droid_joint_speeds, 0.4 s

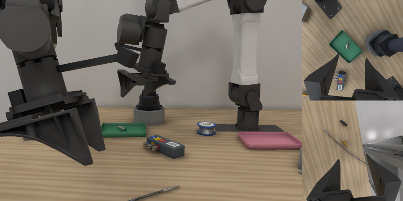R joints 19 42 55 70 78 111, 522 -56 958, 14 27 -95, 99 -1 14, 75. L joints 71 3 107 62 80 111, 102 -38 964, -12 -19 -97, -63 77 -7, 75. Camera 920 43 1119, -98 -4 -21, -4 100 0

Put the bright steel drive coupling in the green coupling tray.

done
